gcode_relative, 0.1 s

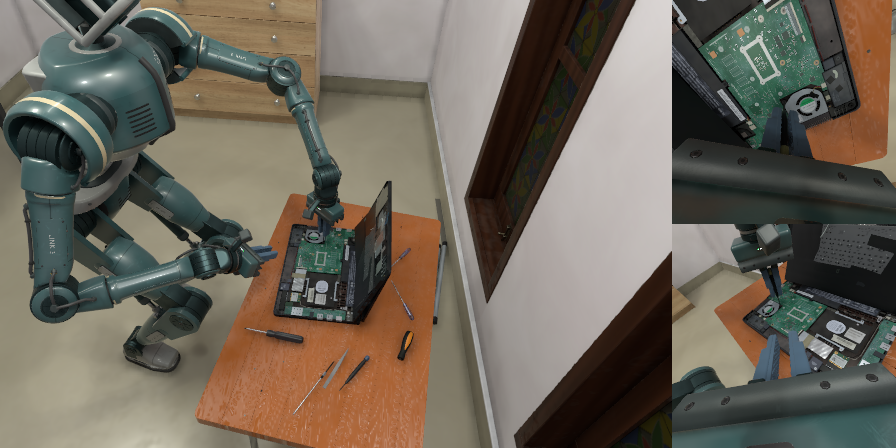R 397 -60 133, 51 72 -48, 82 -58 0, 14. L 506 117 65, 0 0 -100, -82 57 0, 9. Base. Camera 685 -828 1069, -11 70 -71, 98 20 5

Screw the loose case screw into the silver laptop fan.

T2 G91 G1 X0.0 Y0.0 Z0.0 A-0.1 B0.2 C-12.6 S0.4
